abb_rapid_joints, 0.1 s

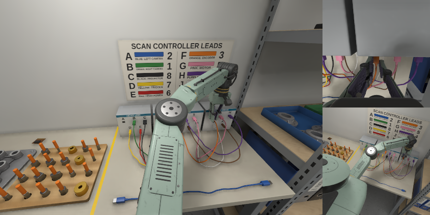R joints 7 109 90 51 -104 -102 -59, 773 -353 112, 2 1 -100, 0 -100 -1, 14. Torso joints 596. Base. Camera 245 -10 490, 86 -10 -49, -11 -99 0
MoveAbsJ [6.6,109.2,89.8,50.6,-103.8,-102.3,-58.9], vmax, fine, tool0;
g_MoveTo 13.7;
Set_torso [596.2];
Set_base [0.0,0.0,0.0];

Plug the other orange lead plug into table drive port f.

MoveAbsJ [7.1,109.0,90.1,49.1,-102.7,-101.4,-57.6], vmax, fine, tool0;
g_MoveTo 0.0;
Set_base [-0.1,0.0,0.0];
